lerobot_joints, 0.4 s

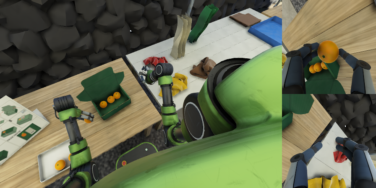R joints 21 -1 123 29 -106 18, 556 -305 1021, 83 -3 -55, 43 -60 68, 34, tips 0 -26 146, 12 25 146, -12 25 147. L joints -6 5 109 -17 -105 -122, 467 162 922, -21 -32 -93, 50 78 -38, 48, tips 0 32 145, 12 -33 147, -12 -34 146. Torso joints 680. Base. Head -29 60. Camera 91 -32 1669, 43 -24 -87, -48 -88 0
{"right_j1.pos": 20.7, "right_j2.pos": -1.4, "right_j3.pos": 122.8, "right_j4.pos": 29.1, "right_j5.pos": -105.6, "right_j6.pos": 17.5, "right_grip.pos": 27, "right_thumb_x.pos": 0.0, "right_thumb_y.pos": -26.2, "right_thumb_z.pos": 145.5, "right_index_x.pos": 11.5, "right_index_y.pos": 25.2, "right_index_z.pos": 146.4, "right_middle_x.pos": -11.5, "right_middle_y.pos": 25.3, "right_middle_z.pos": 146.8, "left_j1.pos": -6.2, "left_j2.pos": 5.0, "left_j3.pos": 108.9, "left_j4.pos": -16.5, "left_j5.pos": -105.2, "left_j6.pos": -122.0, "left_grip.pos": 38, "left_thumb_x.pos": 0.0, "left_thumb_y.pos": 31.7, "left_thumb_z.pos": 144.8, "left_index_x.pos": 11.5, "left_index_y.pos": -33.2, "left_index_z.pos": 146.6, "left_middle_x.pos": -11.5, "left_middle_y.pos": -33.9, "left_middle_z.pos": 146.3, "t1.pos": 680.3, "forward.pos": 0.0, "left.pos": 0.0, "turn_left.pos": 0.0, "pan.pos": -28.6, "tilt.pos": 60.3}

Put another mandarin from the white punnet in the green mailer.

{"right_j1.pos": 20.7, "right_j2.pos": -1.4, "right_j3.pos": 122.8, "right_j4.pos": 29.1, "right_j5.pos": -105.6, "right_j6.pos": 17.5, "right_grip.pos": 27, "right_thumb_x.pos": 0.0, "right_thumb_y.pos": -26.5, "right_thumb_z.pos": 145.6, "right_index_x.pos": 11.5, "right_index_y.pos": 25.5, "right_index_z.pos": 146.9, "right_middle_x.pos": -11.5, "right_middle_y.pos": 25.2, "right_middle_z.pos": 146.9, "left_j1.pos": -20.2, "left_j2.pos": 19.3, "left_j3.pos": 88.9, "left_j4.pos": -20.2, "left_j5.pos": -106.8, "left_j6.pos": -123.9, "left_grip.pos": 27, "left_thumb_x.pos": 0.0, "left_thumb_y.pos": 22.7, "left_thumb_z.pos": 143.2, "left_index_x.pos": 11.5, "left_index_y.pos": -25.7, "left_index_z.pos": 145.6, "left_middle_x.pos": -11.5, "left_middle_y.pos": -26.0, "left_middle_z.pos": 145.2, "t1.pos": 680.3, "forward.pos": 0.0, "left.pos": -0.1, "turn_left.pos": 0.0, "pan.pos": -28.6, "tilt.pos": 60.3}
